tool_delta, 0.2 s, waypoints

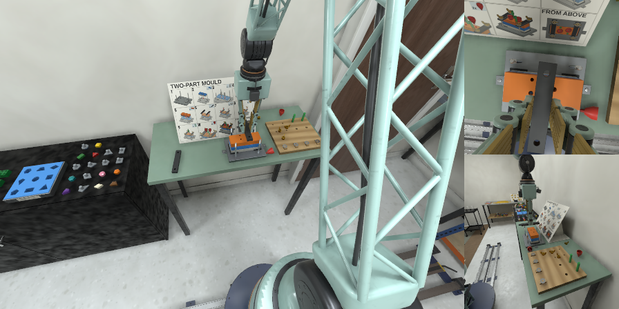R 67 560 638, -2 100 -1, 99 2 16, 25. Camera 726, 0 76 64, 100 0 0

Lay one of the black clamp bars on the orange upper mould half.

R511543503498501497489
